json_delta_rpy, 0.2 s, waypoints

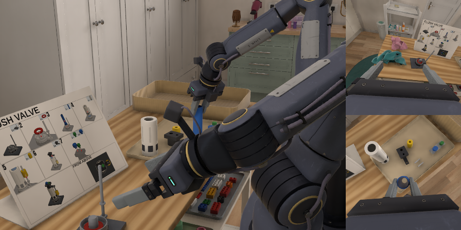R 430 -346 184, 36 -25 -90, -57 -82 0, 31. L 295 356 302, 85 -5 -52, -1 -100 8, 110. Base. Camera -20 947 670, 36 -87 -35, -92 -38 -1

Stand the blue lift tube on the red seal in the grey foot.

{"right": {"position": {"x": -0.5, "y": -0.1, "z": 2.2}, "grip": 0.18}, "left": {"position": {"x": -0.1, "y": 0.0, "z": 0.0}}, "base": {"forward": -0.1, "left": 0.0, "turn_left": 0.0}}
